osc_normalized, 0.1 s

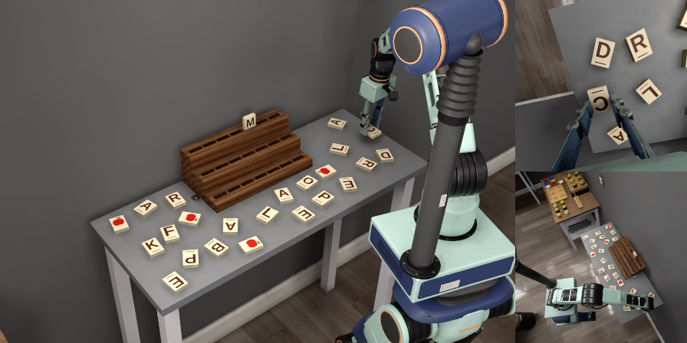R 587 -99 56, 7 2 -100, -35 94 0, 39. Base. Camera -923 831 1245, 74 -27 -62, -34 -94 0

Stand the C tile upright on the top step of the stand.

[-0.017, 0.152, 0.062, 0.043, -0.119, -0.015, 0.57, 0.000, 0.000, 0.000]
